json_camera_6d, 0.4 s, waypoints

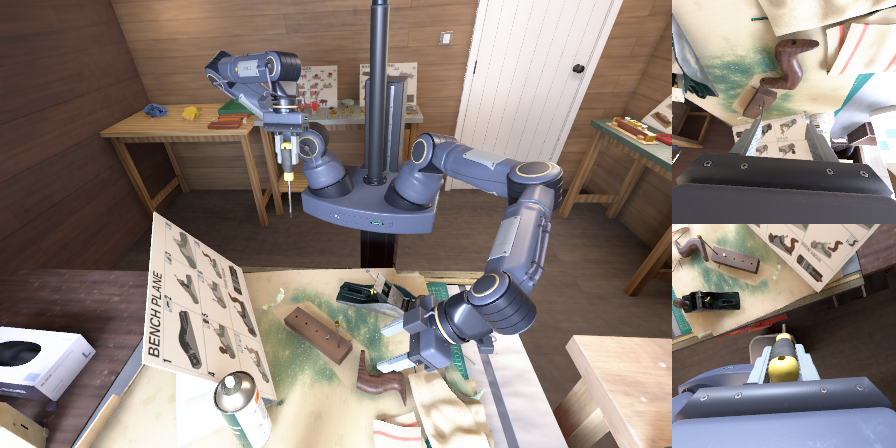R -131 -177 842, -1 93 37, -95 -13 30, 32. L 95 229 573, -64 52 57, -21 59 -78, 62. Base. Camera 670, -5 -80 -59
{"right": {"position": [-0.131, -0.177, 0.842], "rotation": [-0.325, 0.351, -0.878, -0.946, -0.128, 0.299], "gripper": 0.032}, "left": {"position": [0.095, 0.229, 0.573], "rotation": [0.737, 0.619, 0.274, -0.209, 0.593, -0.778], "gripper": 0.062}, "base": [0.000, 0.000, 0.000]}

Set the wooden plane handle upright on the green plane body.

{"right": {"position": [-0.129, -0.178, 0.843], "rotation": [-0.317, 0.353, -0.880, -0.948, -0.123, 0.292], "gripper": 0.000}, "left": {"position": [0.081, 0.307, 0.621], "rotation": [0.791, 0.568, 0.228, -0.196, 0.588, -0.785], "gripper": 0.062}, "base": [0.000, 0.000, 0.000]}
